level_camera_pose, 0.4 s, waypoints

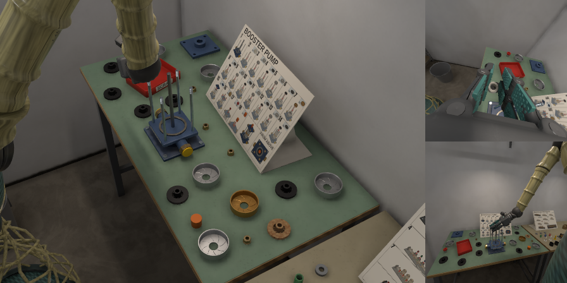R -245 810 1106, -33 56 76, 92 0 40, 20. Base. Camera 1112, 0 71 70, 100 0 0
R439703527467556576592500540020 B500500500

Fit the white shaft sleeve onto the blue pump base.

R468699517461556573588500547012
